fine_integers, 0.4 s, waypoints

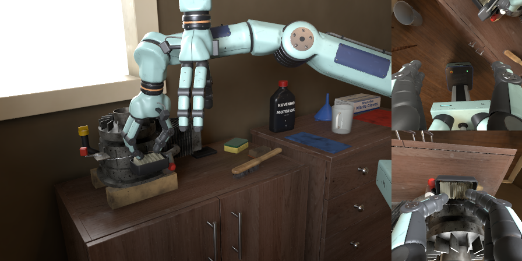R 828 -114 173, 21 -13 -97, 70 71 6, 36, tips 0 -30 177, 15 28 177, -15 29 178. L 639 14 321, 0 0 -100, 0 -100 0, 152, tips 0 92 177, 15 -91 178, -15 -91 178. Camera 472 748 513, 23 -93 -30, -97 -22 -5
82792,-11373,17272,11148,26753,-579,3597,0,-3020,17656,1517,2782,17741,-1517,2872,17801,63887,1351,32116,31415,-10,15,15230,0,9205,17655,1517,-9064,17799,-1517,-9064,17799

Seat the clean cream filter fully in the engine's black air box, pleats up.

82807,-11498,15653,11152,26763,-616,3646,0,-2987,17687,1517,2849,17811,-1517,2872,17786,63959,1334,32090,31417,-13,7,15230,0,9206,17655,1517,-9065,17799,-1517,-9065,17799
